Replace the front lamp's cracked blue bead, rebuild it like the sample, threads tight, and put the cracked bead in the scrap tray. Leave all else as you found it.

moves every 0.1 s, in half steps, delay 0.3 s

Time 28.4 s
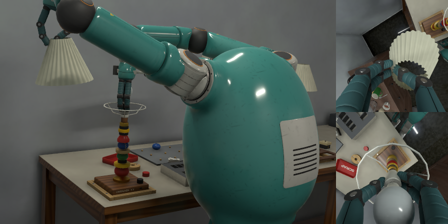C511 R470577655500600499494499400020t500481645i512518646m488518646e529521701 L416523610479598498597521509000t500509645i512494646m488493647e446503549

R501498498503382500500t500520492i500486495m500485494
R501498498502380501500t500519492i500487495
R501498498500382500500m500486495e498506499
R500498500500382500500
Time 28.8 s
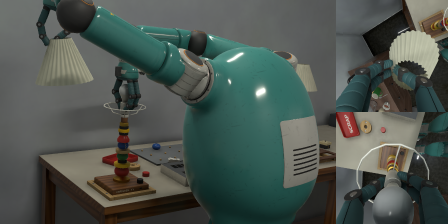C511 R469577655500600500581500441020t500481645i512518646m488518647e528523701 L416523610479598498597521509000t500509645i512494646m488493647e446502549

R500498500502406501500t500510497i500493498m500493498
R500498500502448501500t500499500i500500501m500499500
R500498500500482500500t500498500i500501500m500501500
R500498500500496500500t500498500i500503500m500503500
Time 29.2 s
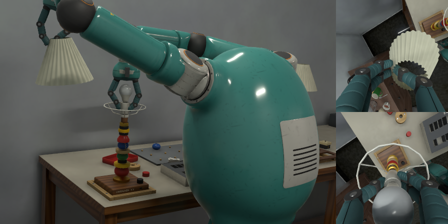C511 R469577655500600499599500514020t500480645i512518646m488518647e528526701 L416523610479598498597521509000t500509645i512494646m488493647e446502549

Rt500497499i500504499m500504499 Li500505498m500506497
R500500500t500495499i500506499m500506499
Rt500496500i500505500m500505500
Ri500503500
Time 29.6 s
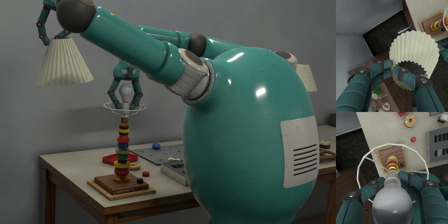C511 R469577655500600500593500537026t500477646i512521647m488521647e528526701 L416523610479598498597521509000t500509645i512494646m488493647e446502549

R500500500500526500500
R502500501498572499500e502490501
R500500503498604499500
R500500503500614500500
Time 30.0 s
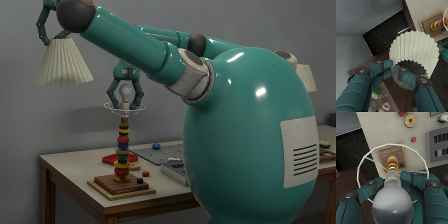C511 R469577655500600500594500535035t500473645i512526646m488526647e528526701 L416523610479598498597521509000t500509645i512494647m488494647e446502549

R502500501500616500500e503488500
R502500501500616500500
R502498501500616500500
R502500501497616500500e503488502
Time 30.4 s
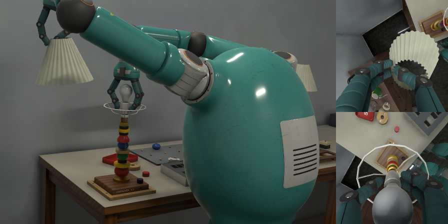C511 R470577655500600500592500461035t500473646i512526646m488526647e528525701 L416523610479598498597521509000t500509645i512494647m488494647e446503549

R500500500497616500500
R501500498500616500500
R503500500500616500500e502484497
R501500498498616499500
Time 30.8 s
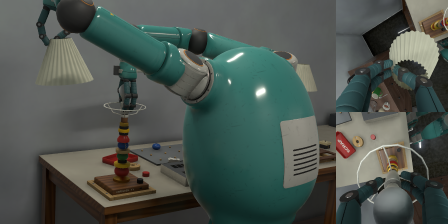C511 R470577655500600499530500405035t500473646i512526646m488526647e529522701 L416523610479598498597521509000t500509645i512494647m488494647e446502549

R501500498497616500500
R501500498500616500500e504480495
R500498500500616500500
R500500500500616500500
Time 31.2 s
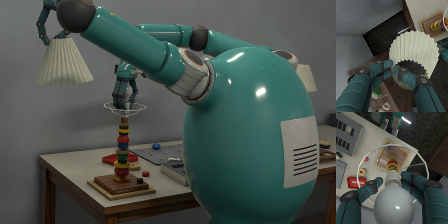C511 R470577655500600500447500415035t500473646i512526646m488526647e529519701 L417523610479598498597521509000t500509645i512494647m488494647e446502549

R501502498497616500500e504482495
R500500497497616500500
R500498497500616500500
R500502497500616500500e502478491
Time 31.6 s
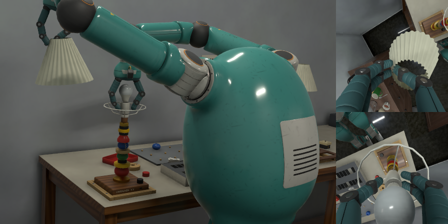C511 R470577655500600500403500475035t500473646i512526646m488526647e530516700 L416523610479598498597521509000t500509645i512494647m488494647e446502549

R498500499500616500500t500505500i500496500m500495500 L500500500
R500500500498618499500
R498498499499602502500t500505500i500496500m500494500e506478489
R500500500499572502500t500505500i500496500m500494500
